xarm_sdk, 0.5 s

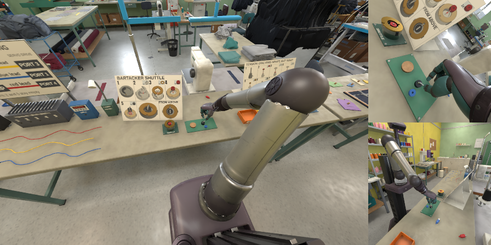R 516 -109 63, 0 0 -100, 87 49 0, 2, tips 15 34 124, 16 59 126, 6 43 75, -10 40 66, -22 39 60. Camera 16 137 675, 62 -13 -78, -21 -98 0
arm.set_servo_cartesian([515.6, -108.9, 62.8, 179.9, -0.2, 119.5])
arm.set_gripper_position(20)
arm.move_thumb(15.4, 34.2, 124.5)
arm.move_index(16.0, 59.4, 125.8)
arm.move_middle(6.4, 43.5, 74.7)
arm.move_ring(-9.7, 40.1, 66.3)
arm.move_little(-21.5, 39.1, 59.8)

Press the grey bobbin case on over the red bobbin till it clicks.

arm.set_servo_cartesian([511.9, -103.5, 55.4, 180.0, -0.3, 123.9])
arm.move_thumb(15.3, 33.8, 124.6)
arm.move_index(15.9, 59.4, 125.8)
arm.move_middle(6.3, 43.5, 74.1)
arm.move_ring(-9.7, 40.1, 66.6)
arm.move_little(-21.2, 39.0, 59.5)
